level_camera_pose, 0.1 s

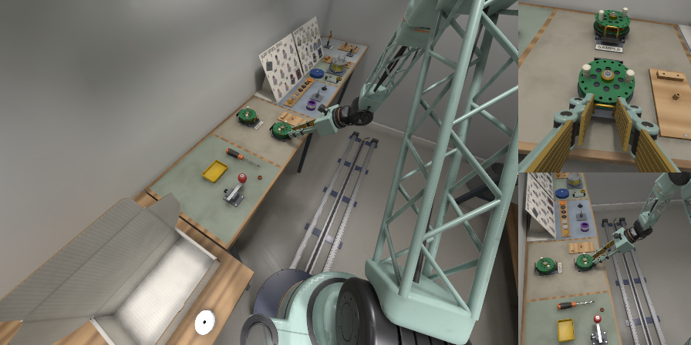R 191 663 741, -62 67 40, 55 1 84, 35. Base. Camera 725, 0 82 58, 100 0 0
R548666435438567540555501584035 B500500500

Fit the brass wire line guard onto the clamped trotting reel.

R548666435438567540555501584052
